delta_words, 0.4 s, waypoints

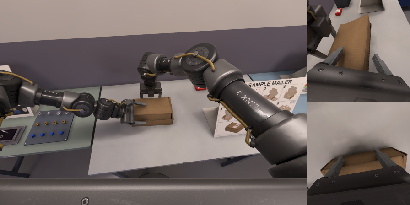R -18 626 483, -1 100 9, 100 0 6, 95. L -56 589 348, 76 60 25, 5 33 -94, 90. Base. Head 0 54. Camera 688, 0 81 58, 100 0 0

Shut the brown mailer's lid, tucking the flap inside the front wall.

R right 0 tipaway 0 open 1 L right 1 down 7 near 9 tipnear 13
